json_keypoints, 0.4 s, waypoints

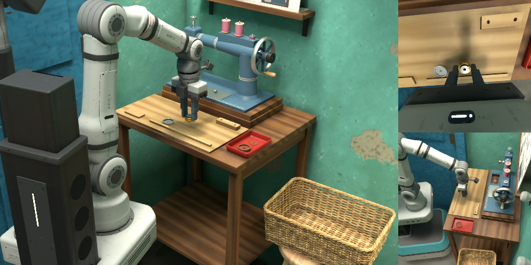R 434 -98 55, 1 -1 -100, -30 -95 0, 30. Base. Camera -974 -716 793, 82 34 -46, 39 -92 1
{"arm": {"points": [432.4, -97.1, 174.6, 441.0, -74.1, 54.5, 426.0, -121.8, 54.7]}, "base": [0.0, 0.0, 0.000]}

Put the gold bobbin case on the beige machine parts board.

{"arm": {"points": [451.5, -32.3, 172.5, 458.9, -12.9, 52.5, 446.7, -51.6, 52.4]}, "base": [0.1, 0.0, 0.000]}
